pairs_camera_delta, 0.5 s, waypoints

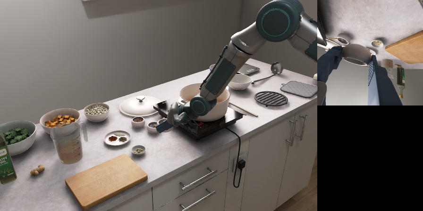R 7 92 1242, -60 41 68, -55 40 -73, 67. Camera 808, -3 -88 -47

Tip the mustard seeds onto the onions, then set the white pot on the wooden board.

position x=+2 y=-17 z=-3 rotation rx=+0.0 ry=+0.0 rz=+0.6 grip=-10
